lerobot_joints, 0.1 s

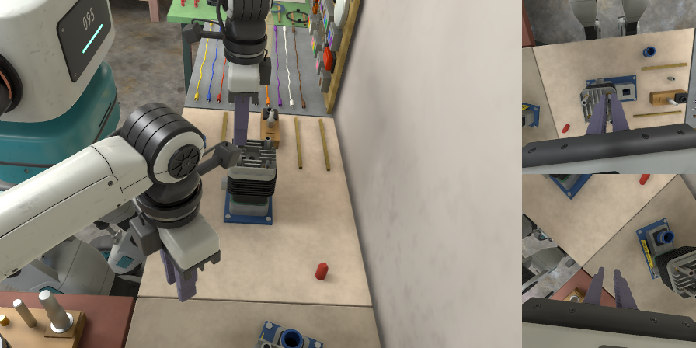R joints 123 79 -113 126 -80 94 7, 339 -340 138, 0 0 -100, 63 -78 0, 22. L joints 126 2 -115 90 -52 70 77, 405 -38 165, 1 0 -100, -6 100 0, 10. Torso joints 278. Base. Camera 417 -621 644, 4 71 -70, 100 2 8
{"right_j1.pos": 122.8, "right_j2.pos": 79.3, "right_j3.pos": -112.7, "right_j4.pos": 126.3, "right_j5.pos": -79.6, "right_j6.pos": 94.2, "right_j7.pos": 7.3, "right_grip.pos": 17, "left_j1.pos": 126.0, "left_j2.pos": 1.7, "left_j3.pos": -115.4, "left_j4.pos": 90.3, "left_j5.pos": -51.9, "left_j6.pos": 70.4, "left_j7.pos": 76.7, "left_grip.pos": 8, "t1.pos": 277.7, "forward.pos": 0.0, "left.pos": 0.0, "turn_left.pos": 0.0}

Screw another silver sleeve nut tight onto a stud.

{"right_j1.pos": 122.8, "right_j2.pos": 79.3, "right_j3.pos": -112.7, "right_j4.pos": 126.3, "right_j5.pos": -79.6, "right_j6.pos": 94.1, "right_j7.pos": 7.3, "right_grip.pos": 17, "left_j1.pos": 122.4, "left_j2.pos": 3.3, "left_j3.pos": -111.3, "left_j4.pos": 90.4, "left_j5.pos": -56.6, "left_j6.pos": 73.4, "left_j7.pos": 54.1, "left_grip.pos": 0, "t1.pos": 277.7, "forward.pos": 0.0, "left.pos": 0.0, "turn_left.pos": 0.0}
